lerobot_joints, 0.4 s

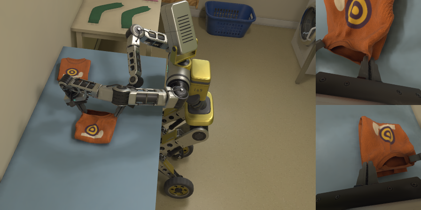R joints 113 -13 -109 100 -119 43 35, 354 235 49, 40 56 -73, 87 1 49, 2. L joints 103 23 -116 46 121 -104 108, 527 240 53, -37 -1 -93, 93 -3 -36, 4. Torso joints 242. Base. Camera 179 1479 1368, -2 -72 -70, -99 -7 10
{"right_j1.pos": 113.5, "right_j2.pos": -12.5, "right_j3.pos": -109.4, "right_j4.pos": 100.2, "right_j5.pos": -118.8, "right_j6.pos": 43.3, "right_j7.pos": 35.3, "right_grip.pos": 2, "left_j1.pos": 103.1, "left_j2.pos": 22.6, "left_j3.pos": -116.4, "left_j4.pos": 46.0, "left_j5.pos": 121.4, "left_j6.pos": -103.7, "left_j7.pos": 108.0, "left_grip.pos": 3, "t1.pos": 241.9, "forward.pos": 0.0, "left.pos": 0.0, "turn_left.pos": 0.0}

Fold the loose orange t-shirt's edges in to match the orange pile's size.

{"right_j1.pos": 112.4, "right_j2.pos": -13.1, "right_j3.pos": -110.3, "right_j4.pos": 100.8, "right_j5.pos": -121.4, "right_j6.pos": 44.3, "right_j7.pos": 37.2, "right_grip.pos": 4, "left_j1.pos": 102.1, "left_j2.pos": 21.4, "left_j3.pos": -116.7, "left_j4.pos": 45.5, "left_j5.pos": 120.6, "left_j6.pos": -103.5, "left_j7.pos": 108.8, "left_grip.pos": 3, "t1.pos": 241.9, "forward.pos": 0.0, "left.pos": 0.0, "turn_left.pos": 0.0}
